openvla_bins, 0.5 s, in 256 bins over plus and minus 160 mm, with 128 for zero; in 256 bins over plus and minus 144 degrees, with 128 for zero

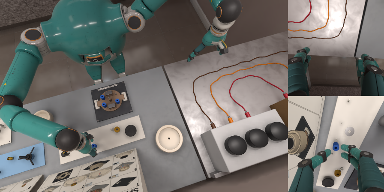R -239 224 755, 2 36 93, -60 -74 30, 24, tips 0 -21 145, 12 20 147, -12 20 146. L 275 -186 743, 3 36 93, -96 28 -8, 126, tips 0 75 145, 12 -74 147, -12 -74 147. Base. Camera 840, -3 -36 -93

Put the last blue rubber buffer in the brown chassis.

128 131 131 128 128 128 48 128 128 128 128 128 128 128 128 128 128 128 128 128 128 128 255 128 128 128 128 128 128 128 128 128 128 128 128
